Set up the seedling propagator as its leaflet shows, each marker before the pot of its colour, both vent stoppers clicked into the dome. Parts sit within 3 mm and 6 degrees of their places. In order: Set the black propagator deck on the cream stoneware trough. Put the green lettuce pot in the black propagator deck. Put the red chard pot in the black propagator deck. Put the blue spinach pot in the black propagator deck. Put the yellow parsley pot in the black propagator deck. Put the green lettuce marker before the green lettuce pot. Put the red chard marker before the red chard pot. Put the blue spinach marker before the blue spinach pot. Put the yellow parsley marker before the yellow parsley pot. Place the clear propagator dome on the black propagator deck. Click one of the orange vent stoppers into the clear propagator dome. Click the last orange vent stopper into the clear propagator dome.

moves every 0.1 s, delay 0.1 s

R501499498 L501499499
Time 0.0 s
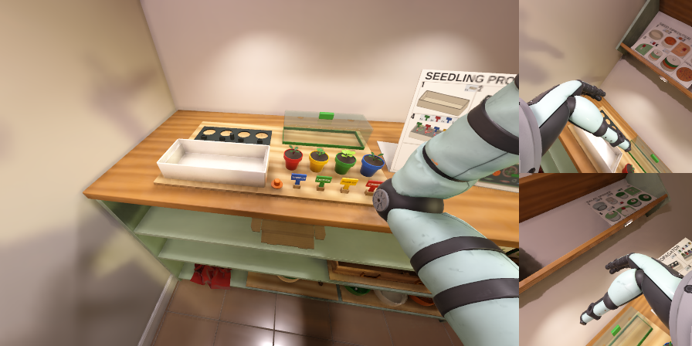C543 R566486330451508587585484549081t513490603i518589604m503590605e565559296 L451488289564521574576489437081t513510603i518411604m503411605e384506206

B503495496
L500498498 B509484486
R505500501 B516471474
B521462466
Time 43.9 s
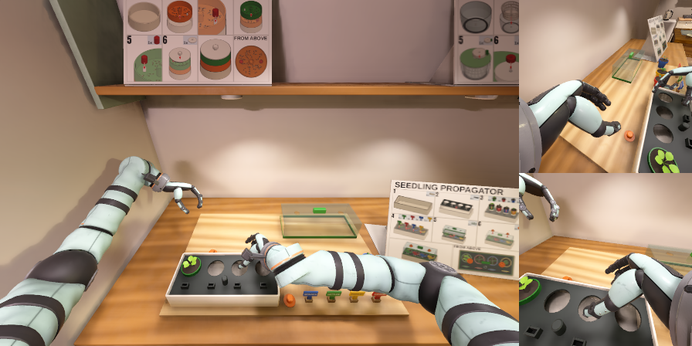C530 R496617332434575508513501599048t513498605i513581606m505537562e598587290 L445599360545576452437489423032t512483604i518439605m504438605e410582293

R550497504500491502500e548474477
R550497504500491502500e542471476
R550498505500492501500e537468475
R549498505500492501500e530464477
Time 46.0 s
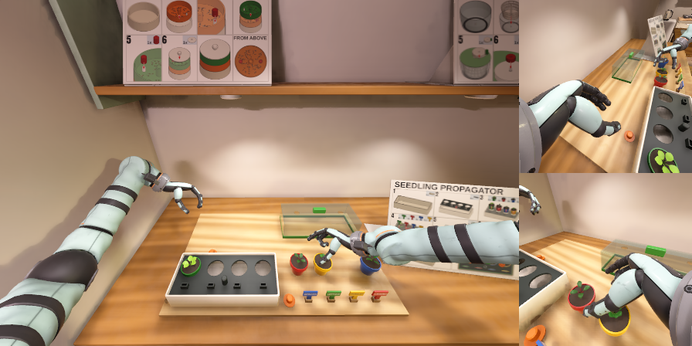C530 R546621337430571487482500598048t513498605i513581606m505537562e619543279 L445599360545576452437489423032t512483604i518439605m504438605e410582293

R499499499
R497502498
R493506497
R487512497
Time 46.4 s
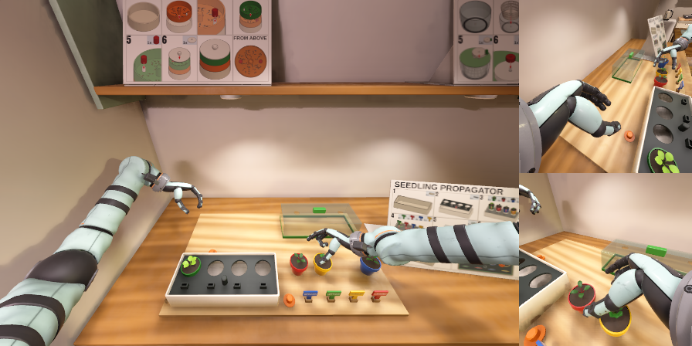C530 R545622337430571487482500598048t513498605i513581606m505537562e620546279 L445599360545576453437489423032t512483604i518439605m504438605e410582293

R482517496501499500500e509555491
R484517495e507558487
R487514496e501545491
R487512497
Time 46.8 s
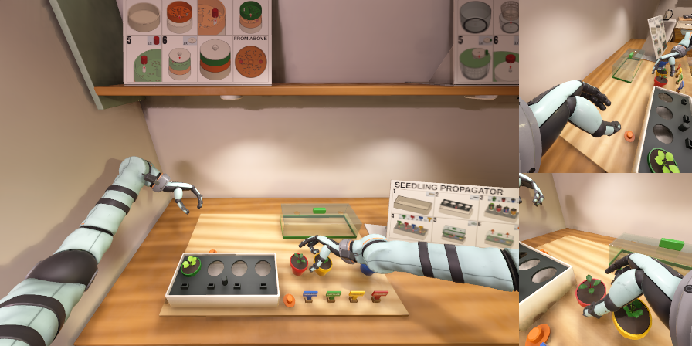C530 R538629336431571486481500598048t513498605i513581606m505537562e622568275 L445599360545576452437489423032t512483604i518439605m504438605e410583293

R488510497
R492507497
hold
R499499499
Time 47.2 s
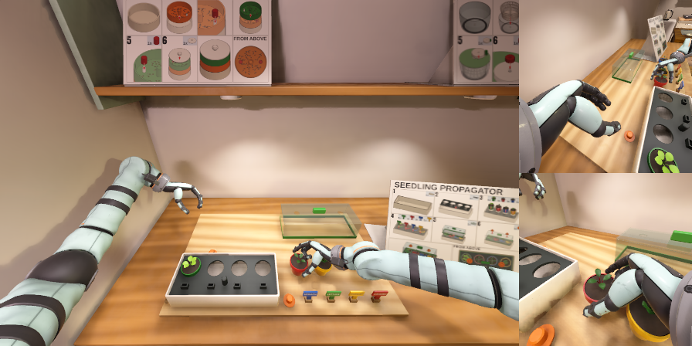C530 R534634335431571487481500598048t513498605i513581606m505537562e622575274 L445599360545576452437489423032t512483604i518439605m504438605e410582293

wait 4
R500498498
hold
hold
hold
Rt500504500i500496500
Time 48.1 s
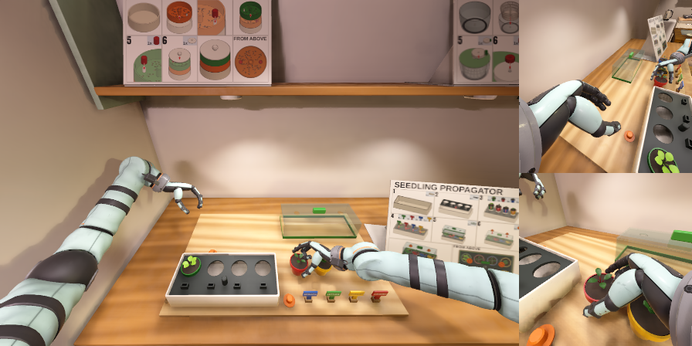C530 R534634335431571487481500598043t513502605i513577606m505537562e621575274 L445599360545576452437489423032t512483604i518439605m504438605e410582293

hold
Rt500504500i500496500
Rt500503500i500496500
Rt500503500i500496500
Rt500503500i500496500
Rt500503500i500496500
Rt500503500i500496500
Rt500499500i499500500
Rt500504500i500495500m500500499
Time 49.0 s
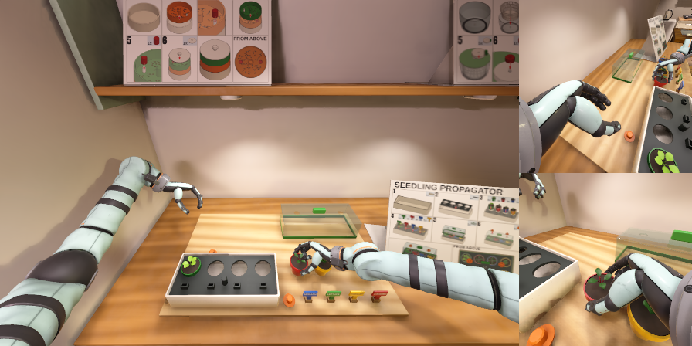C530 R534634335431571487481500598037t513505605i513572606m505537562e621575274 L445599360545576452437489423032t512483604i518439605m504438605e410582293

Rt501510500i501490500m500500497
Rt501513499i501486499
R500494499m500500497
R499485499t501514499i501486499m500500497
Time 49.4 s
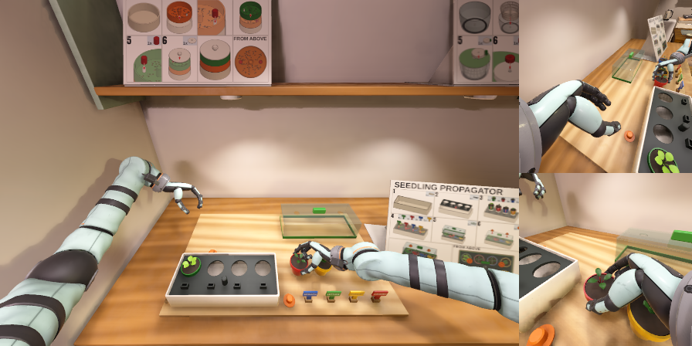C530 R534632335431571487481500598035t513506604i513571606m505537559e622574274 L445599360545576452437489423032t512483604i518439605m504438605e410582293

R495474498500502500500
R490463497500506500500m500500497
R482461496500508500500
R472464495500510500500
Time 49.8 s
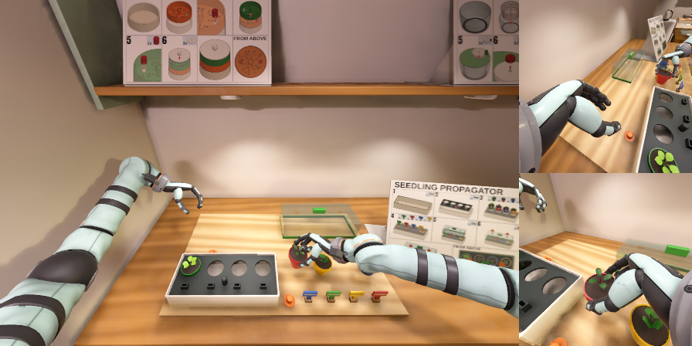C530 R530619334430571492489500599035t513506605i513571606m505537556e623575273 L445599360545576452437489423032t512483604i518439605m504438605e410582293

R463473495500511500500m500500498
R456485495500511501500
R452493494501511501500e461532525
R451495494501511500500m500501498
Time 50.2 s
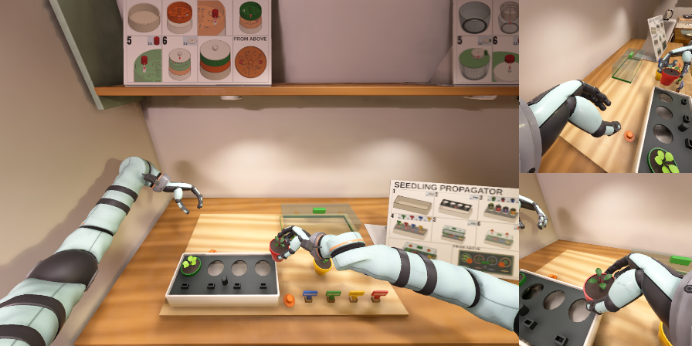C530 R509611332430571506508500600035t513506605i513571606m505537554e610587281 L445599360545576452437489423032t512483604i518439605m504438605e410582293

R451496493500511500500
R451497492500510500500
R451498492501510500500
R450498493501511500500e438517513
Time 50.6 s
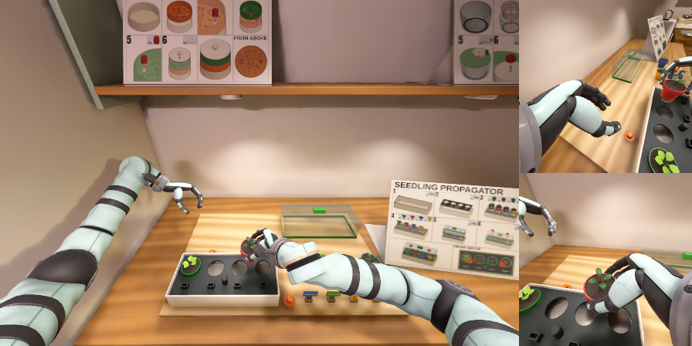C530 R490610330431570516522500598036t513506605i513571606m505538552e586599289 L445599360545576452437489423032t512483604i518439605m504438605e410582293

R453502493500510499500e440513508
R457510493500510499500e443520494
R466515494500509500500e452523486
R478515495500506500500e470515488
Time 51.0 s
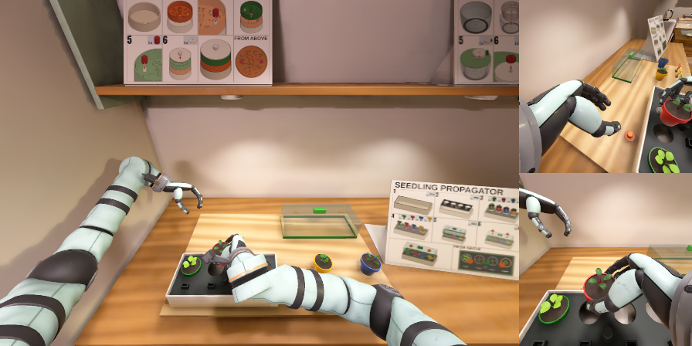C530 R471614329434571526536500593036t513506605i513571606m505538552e562607288 L445599360545576452437489423032t512483604i518439605m504438605e411582293

R489511497501503500500
hold
hold
hold
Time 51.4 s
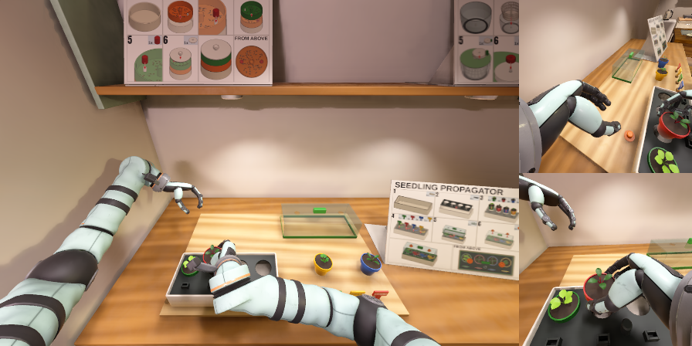C530 R468617328435571528539499592036t513506605i513571606m505538552e558608286 L446599360545576452437489423032t512483604i518439605m504438605e410582293

hold
hold
hold
R502499499
hold
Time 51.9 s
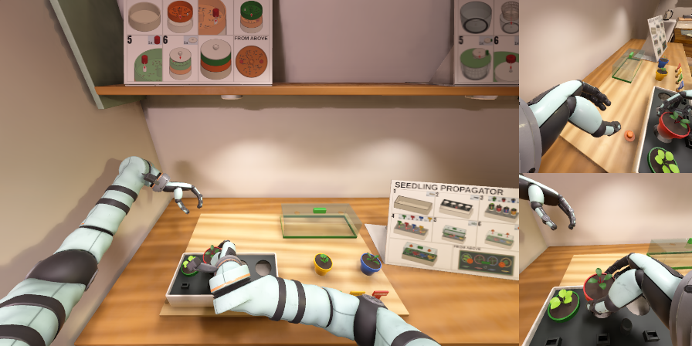C530 R468617328435571528539499592036t513506605i513571606m505538552e558608286 L445599360545576452437489423032t512483604i518439605m504438605e411582293

hold
hold
R501507498
R501515498
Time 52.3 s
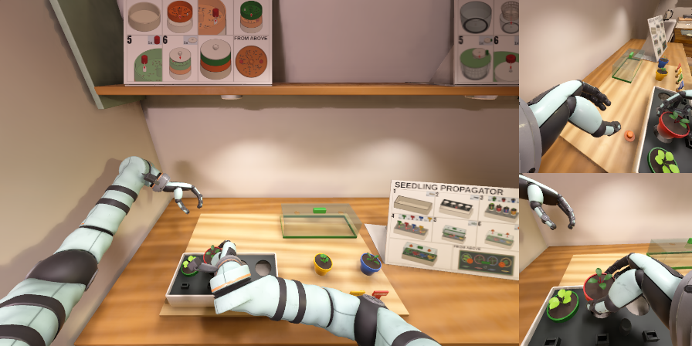C530 R468618328435571528539499592036t513506605i513571606m505538552e559609286 L445599360545576452437489423032t512483604i518439605m504438605e410582293

R501517499
R501517499e503501499
R501517499e502500500
R501514499e501501499
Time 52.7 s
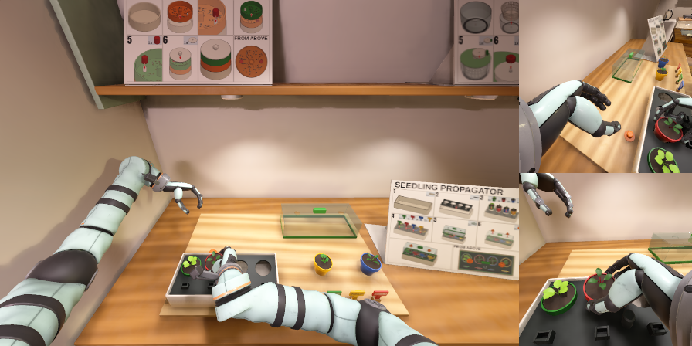C530 R468626328435571528539499592036t513506605i513571606m505538552e560610285 L445599360545576453437489423032t512483604i518439605m504438605e410582293

R501508499e501500500
hold
hold
R501499499
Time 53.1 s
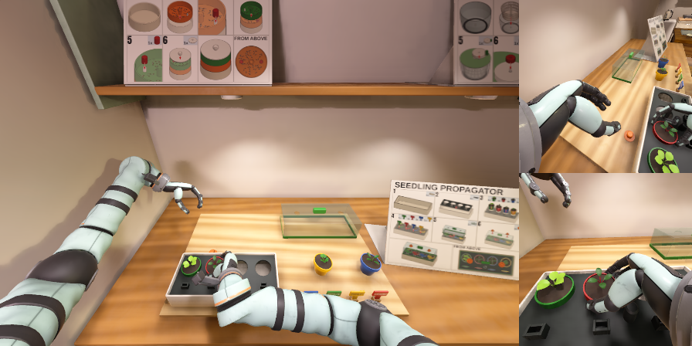C530 R468630328435571528539499592036t514506605i513571606m505538552e560610284 L445599360545576453437489423032t512483604i518439605m504438605e410582293

hold
Re495511488
Rt498514499e491521476
Re488523472
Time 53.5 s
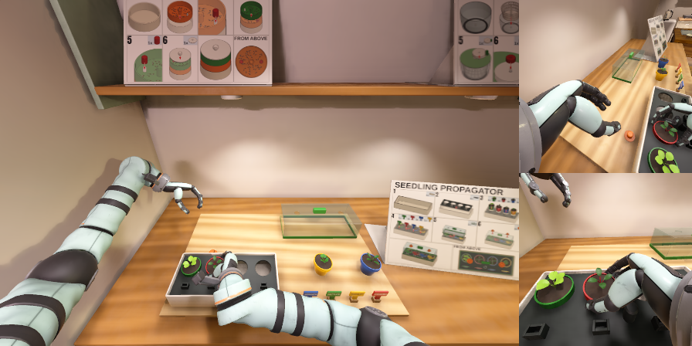C530 R468630328435571528539500592036t514506605i513571606m505538552e559615279 L445599360545576452437489423032t512483604i518439605m504438605e411582293

Re487519474
hold
hold
hold
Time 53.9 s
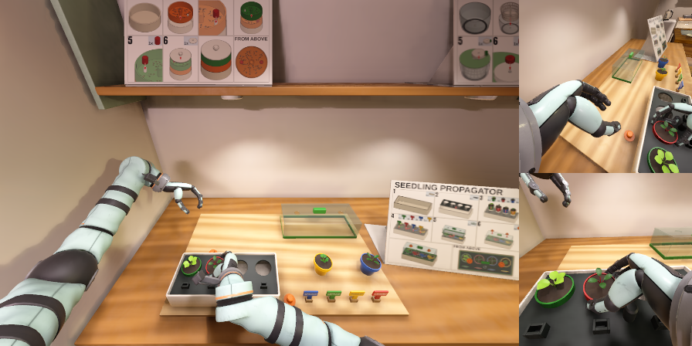C530 R468630328435571528539499592036t514506605i513571606m505538552e556620272 L445599360545576453437489423032t512483604i518439605m504438605e411582293

Rt499509500i500491500
Rt500502500i500498500
Rt500499500i500501500
Rt500498500i500501500
Rt499498500i500502500
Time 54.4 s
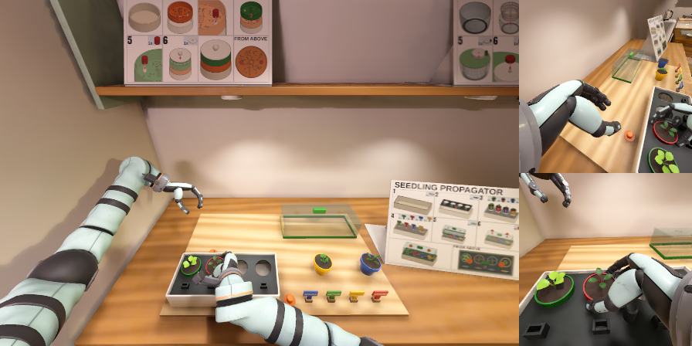C530 R468630328435571528539499592038t514505605i513572606m505538552e556620272 L445599360545576452437489423032t512483604i518439605m504438605e411582293

Rt499497500i500502500
Rt499493500i500507500m500499502
Rt499492500i500507500m500499505
Rt498493500
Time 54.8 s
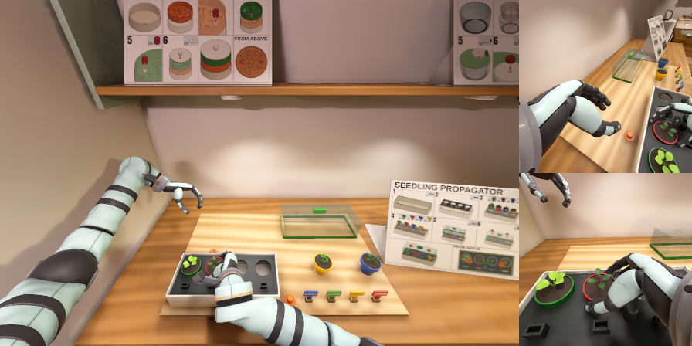C530 R468630328435571528539499592044t514501605i513577606m505537553e556620272 L445599360545576452437489423032t512483604i518439605m504438605e411582293

Rt498496499m500500505
R501496499t498498499m500500505
R503487498t498499499m500500505
R508479498t499501500i499502499
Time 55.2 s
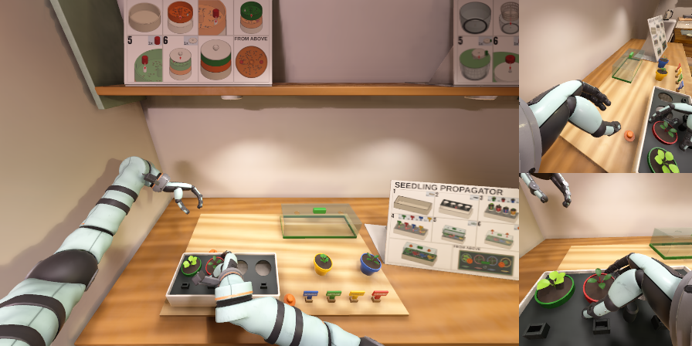C530 R468629328435571528539499592051t512495604i513580606m505537560e556620272 L445599360545576453437489423032t512483604i518439605m504438605e411582293

R520475499t500503501
R533476501500500499500i500500499
R543485503499500499500i501500500e529502498
R549493505499500499500e539500498
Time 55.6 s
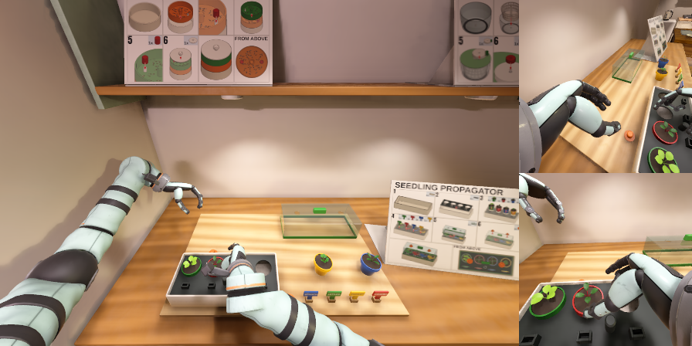C530 R479619329436571528539499592049t512497605i513581605m505537562e564621271 L446599360545576452437490423032t512483604i518439605m504438605e411582293

R552496505i500500501e543499496
R551497505500499499500e544496494
R551497505499499498500e544493493
R551497505e544489492
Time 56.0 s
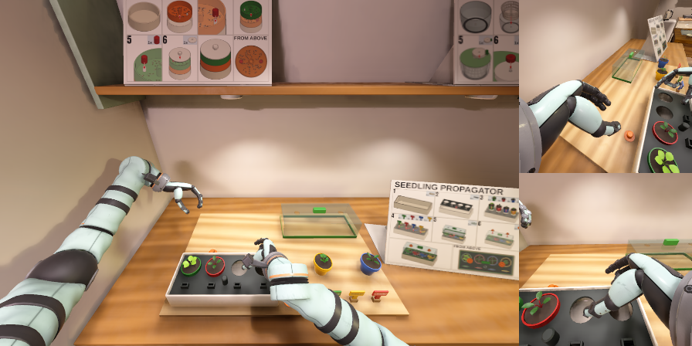C530 R501618331436572526538499593048t512498605i513581606m505537562e583620268 L445599360545576452437489423032t512483604i518439605m504438605e410582293

R551497505500500499500e545487489
R550496505500499498500e544484488
R550497504e543481485
R551497503499500499500
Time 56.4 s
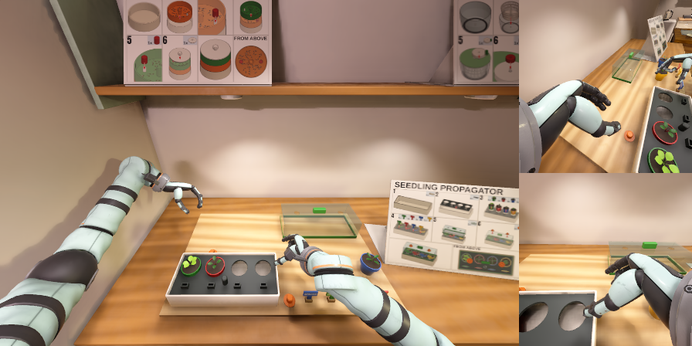C530 R524617334438574525537499593048t512498605i513581606m505537562e603613263 L445599360545576453437489423032t512483604i518439605m504438605e410582293

R551496501499500499500
R550497500499499499500
R550497500499499498500
R550497499
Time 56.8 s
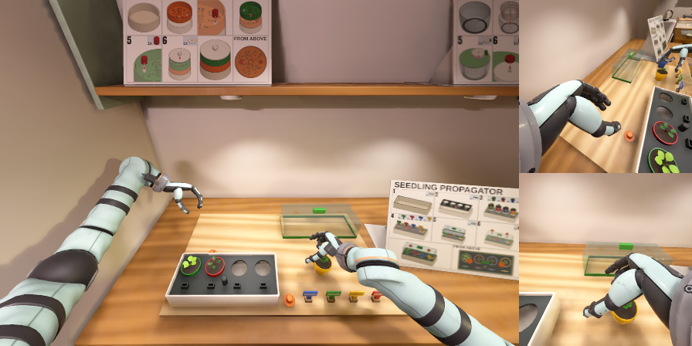C530 R549616335439576523536500593048t512498605i513581606m505537562e620602253 L445599360545576452437489423032t512483604i518439605m504438605e410582293

R550497497500500499500
R550497496500500499500
R550497495499500498500
R550496495
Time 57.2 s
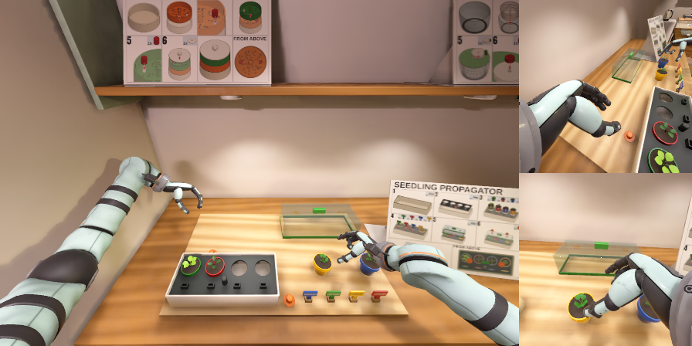C530 R569616334440577523535500594048t512498605i513581606m505537562e631588240 L445599360545576452437489423032t512483604i518439605m504438605e410582293

R550497495500499499500
R549498495500499499500
R546502496499500498500
R540507497
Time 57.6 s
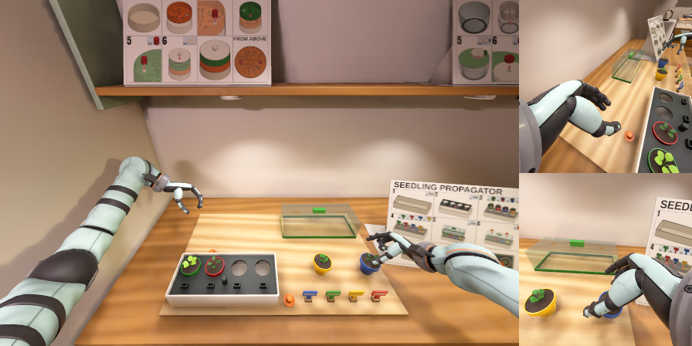C530 R591615333441578521534500594048t512498605i513581606m505537562e637572232 L445599360545576453437489423032t512483604i518439605m504438605e410582293

R529509498
R518509499500499499500
R507504499
R501500498
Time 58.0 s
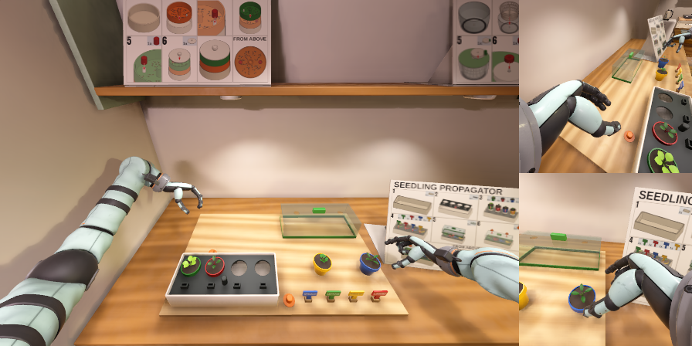C530 R603619333442579521533500594048t512498605i513581606m505537562e637571231 L445599360545576452437489423032t512483604i518439605m504438605e410582293

hold
R499498499
R498499499500501500500
R497502498500504501500
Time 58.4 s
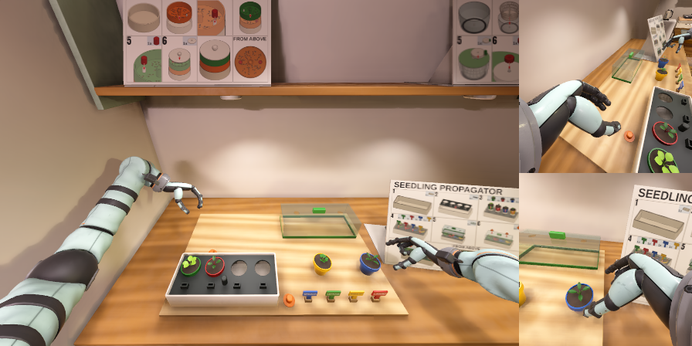C530 R603619333442579521534500594048t512498605i513581606m505537562e637571231 L445599360545576453437489423032t512483604i518439605m504438605e410582293

R495506497501508502500
R491509497502512503500
R489511497503514505500
R490512497504516505500
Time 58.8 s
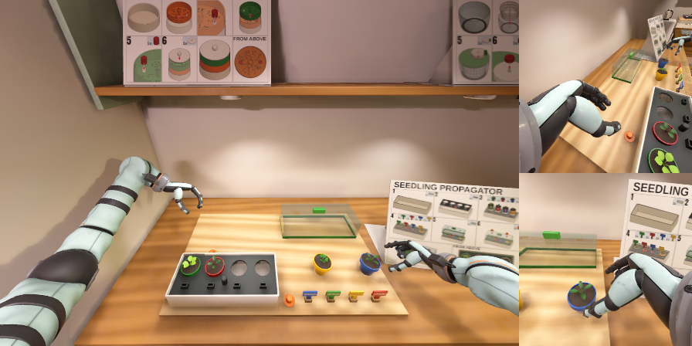C530 R600623332442576530547500588048t512498605i513581606m505537562e635582227 L445599360545576452437489423032t512483604i518439605m504438605e410582293

R490513498503515504500
R489512501502511503500
R488512504501506502500
R488513506
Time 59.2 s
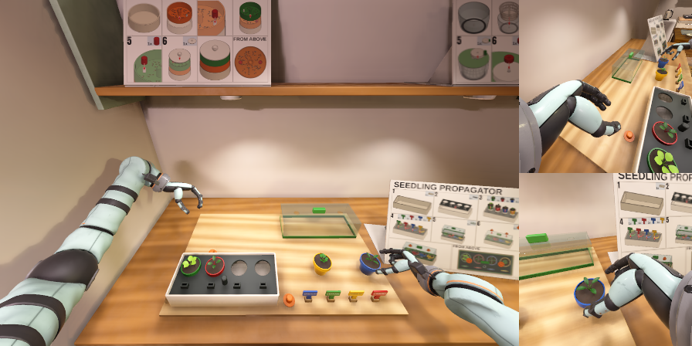C530 R596629333445571544563500578048t512498605i513581606m505537562e626600225 L445599360545576453437489423032t512483604i518439605m504438605e410582294

R490511506500501500500
R494505503
hold
hold
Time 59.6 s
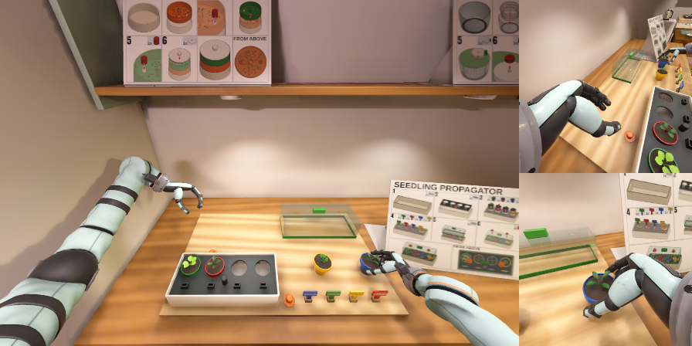C530 R593634335445571545564501577048t512498605i513581606m505537562e623604226 L445599360545576452437489423032t512483604i518439605m504438605e410582293

R500498499
hold
hold
hold
R499498500
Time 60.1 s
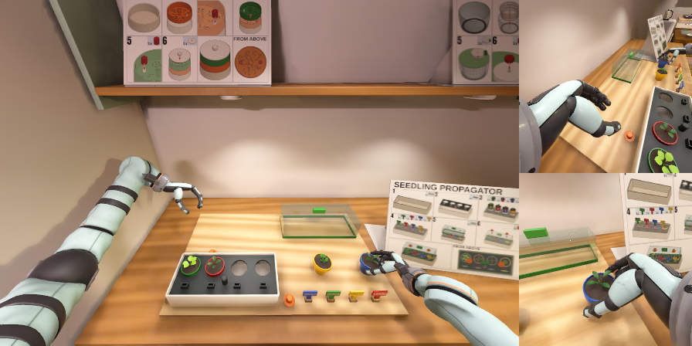C530 R593633335445571545564501577048t512498605i513581606m505537562e623604226 L445599360545576452437489423032t512483604i518439605m504438605e410582293

hold
R500498499
hold
Rt501502500i500498500
Rt501503500i500497500
hold
Rt500503499i500497499
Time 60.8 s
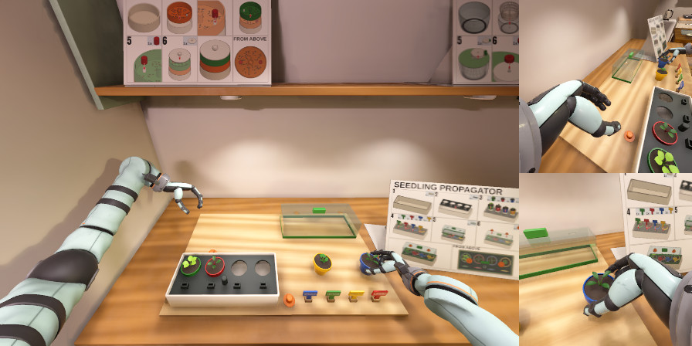C530 R593633335445571545564501577041t513503605i513576605m505537562e623604226 L445599360545576452437489423032t512483604i518439605m504438605e410582293

Rt500503500
Rt500503500i500497500
Rt500504500i500494500
hold
Rt500503500i500495500
Ri500497500
Rt500508500i500492500m500500498
Rt500513499i501487499m500500497
R499495499t500513499i501487499
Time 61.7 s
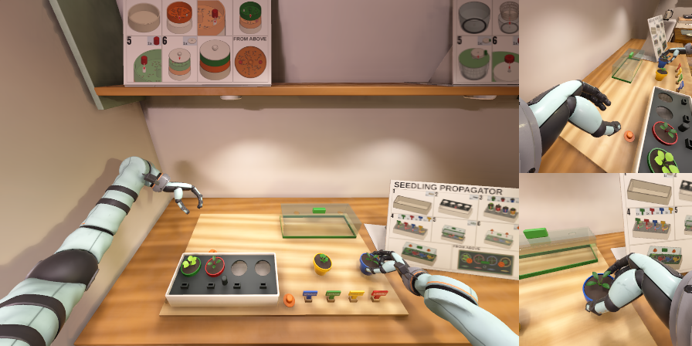C530 R593633335445571545564501577036t513506605i513571605m505537561e623604226 L445599360545576452437489423032t512483604i518439605m504438605e410582293

R499486499t500514499i501485499m500500497
R497474499t501515499
R491462498m500500497
R483456499500499500500e511483514
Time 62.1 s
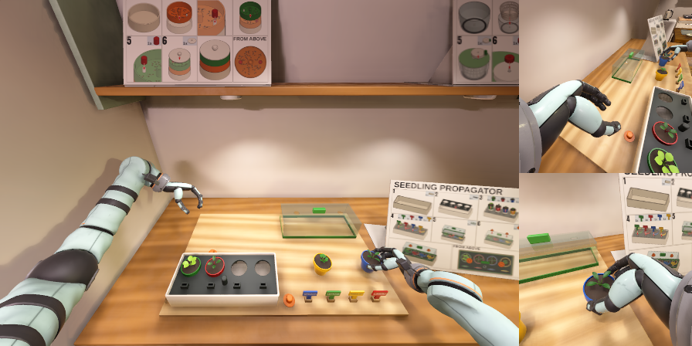C530 R592625335445571545564501577035t512506604i513571605m505537558e626600228 L445599360545576452437489423032t512483604i518439605m504438605e410582293

R473459503
R463467507500498500500m500500498
R455481511
R450493513
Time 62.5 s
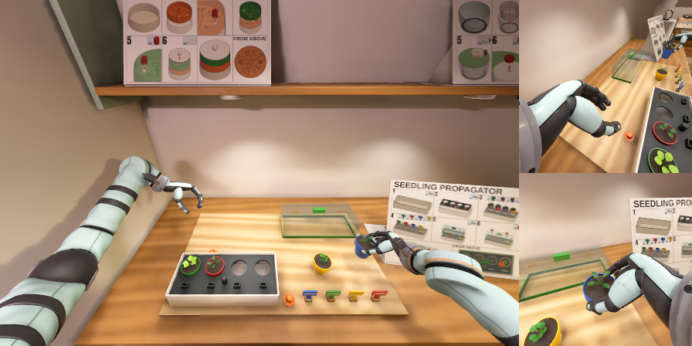C530 R576610338445571544563501578035t513506604i513571605m505537555e625599241 L445599360545576453437489423032t512483604i518439605m504438605e410582293

R448497512500499500500m500500498
R448497510500498500500
R447497507
R447498503
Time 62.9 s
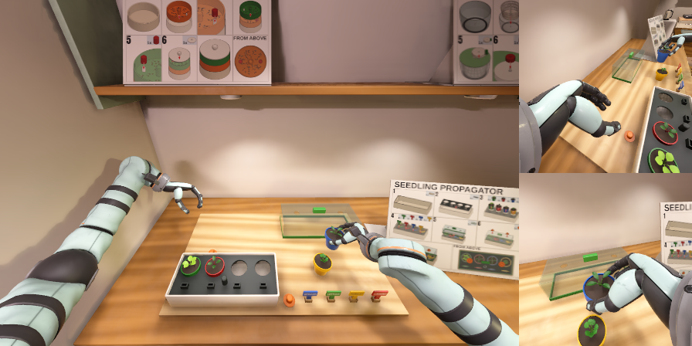C530 R555609343444571543561501579035t513506604i513571605m505537553e611609258 L445599360545576452437489423032t512483604i518439605m504438605e410582293

R447498498501498500500
R447498494e462513522
R448498489500499501500e461512519
R449499485e458513514
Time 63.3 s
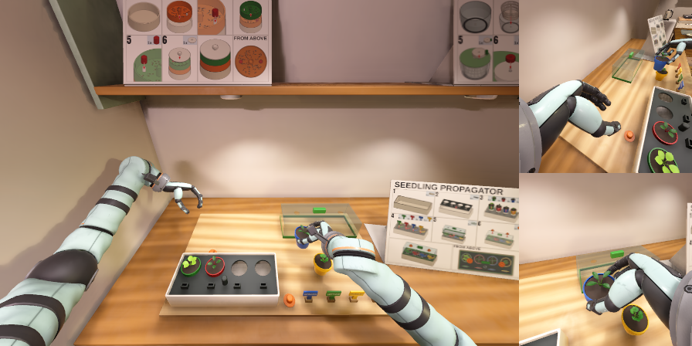C530 R531609342444571542560500580035t513506604i513571605m505537553e593616268 L445599360545576452437489423032t512483604i518439605m504438605e410582293

R450499484500498500500e457512511
R450498483e456509509
R450498483e455507506
R451501483500498501500e458504504
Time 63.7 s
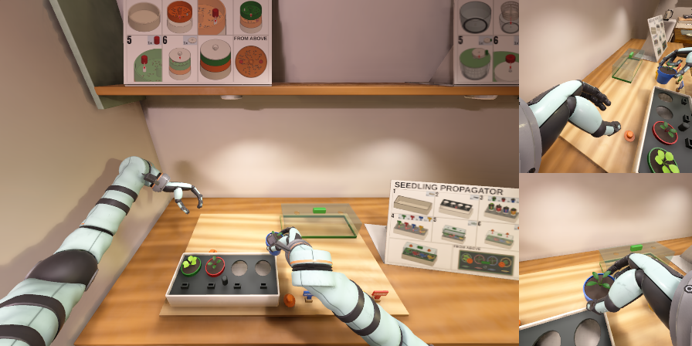C530 R506609334443571541559500581035t513506604i513571605m505537553e573620271 L445599360545576452437489423032t512483604i518439605m504438605e410582293

R454508485e466502503
R460513489e474500502
R473515494499499500500e485499501
R485513497e495499501
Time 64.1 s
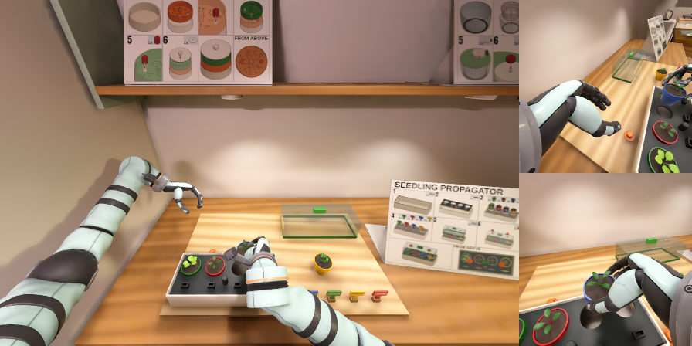C530 R488615329442571540558501582035t513506604i513571605m505537553e562621271 L445599360545576453437489423032t512483604i518439605m504438605e411582293

R495506498500499501500
hold
hold
R501499499500500500500
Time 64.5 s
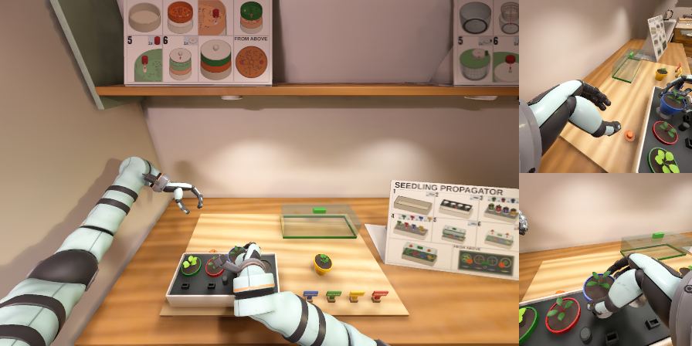C530 R486617329442571540557501582035t513506604i513571605m505537553e561621272 L445599360545576452437489423032t512483604i518439605m504438605e410582293

R501501499
R501509498
R502516498
R502518498
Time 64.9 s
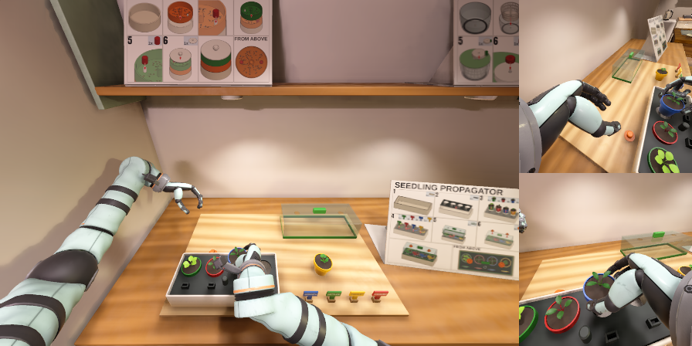C530 R486620329442571540557501582035t513506604i513571605m505537553e563622271 L445599360545576452437489423032t512483604i518439605m504438605e411582293

R502518498e508500500
R502517499e507499502
R501513499e505500501
R501506499e502500500
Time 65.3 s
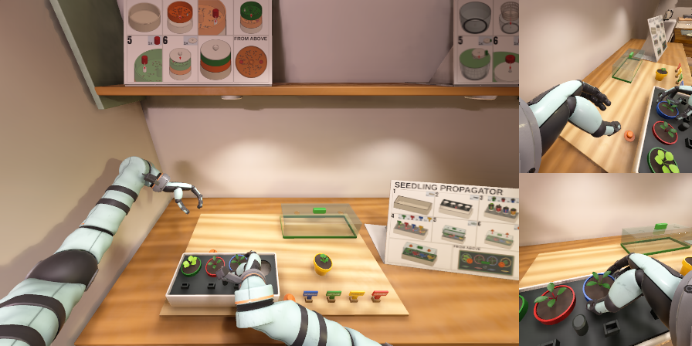C530 R487629328442571540557501582035t513506604i513571605m505537553e566622270 L445599360545576452437489423032t512483604i518439605m504438605e410582293

R501501499e501499500
Re500499501
hold
Rt501509500i500490500
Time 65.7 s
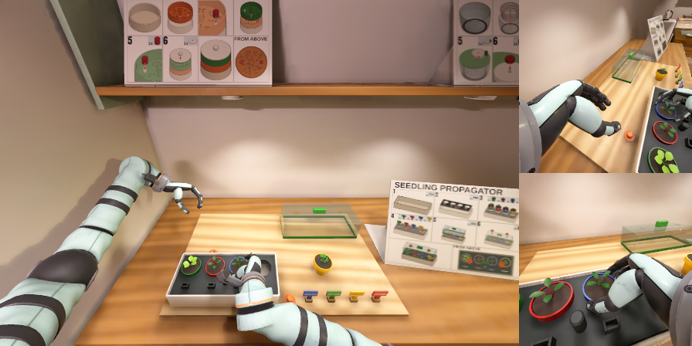C530 R487630329442571540557501582035t513506604i513571606m505537553e566622270 L445599360545576453437489423032t512483604i518439605m504438605e410582293

Rt500502500i500498500
Rt500499500i500501500
Rt500499500i500502500
Rt500498500i500502500
Rt500498500i500503500
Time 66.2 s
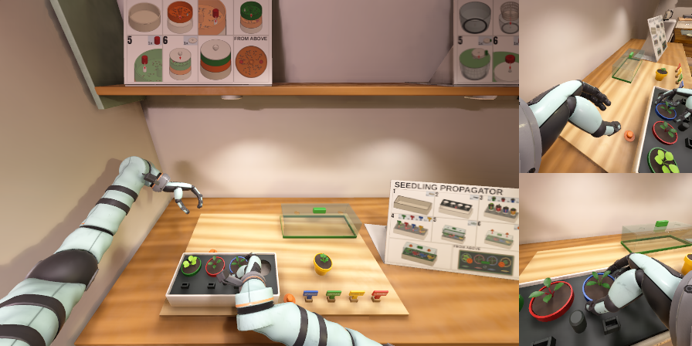C530 R487630328442571540557501582040t514503605i514574606m505537553e566622270 L445599360545576453437489423032t512483604i518439605m504438605e411582293

Rt499493500i499508500m500500502
Rt499492500i499510500m500500505
Rt499492500i499509499m500499506
Ri499505499m500499506
R501496499t499500499i499500499m500500505
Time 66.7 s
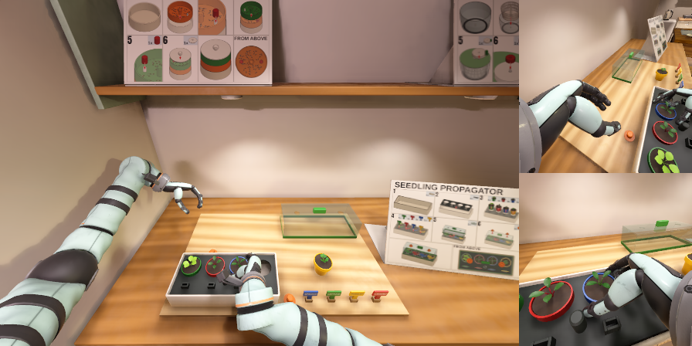C530 R487630328442571540557501582050t513496605i513582606m505536559e566622270 L445599360545576452437489423032t512483604i518439605m504438605e411582293

R502487498t500505501i500496501
R507478497t500511501i500490502m500501499
R519474496500501500500t501515501i501485502m500500497e507500499
R531476497t500496499i500504499m500500499e517500498
